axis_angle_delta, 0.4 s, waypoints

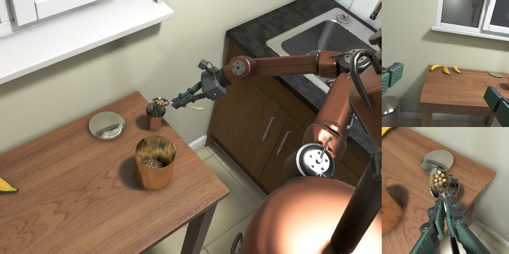R 490 -572 893, 70 16 -70, 25 -97 3, 5. L 539 475 1065, 71 -70 -7, -71 -70 -12, 138. Camera 392 465 2034, 2 -64 -77, -97 -19 13

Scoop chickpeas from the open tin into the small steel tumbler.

right position: 0.0 -0.4 -0.1; rotation: -0.77 0.26 -0.58 0.5; gripper: 0.0
left position: 0.0 0.0 0.0
